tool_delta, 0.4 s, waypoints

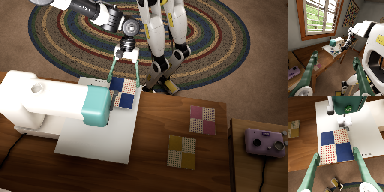R -60 858 574, -11 85 -52, -99 -3 16, 117. L 543 423 770, -87 26 -42, -45 -9 89, 124. Camera 985, 3 86 50, 100 -4 0

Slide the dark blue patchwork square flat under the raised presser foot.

R509568535504518499491 L501501500500500500500
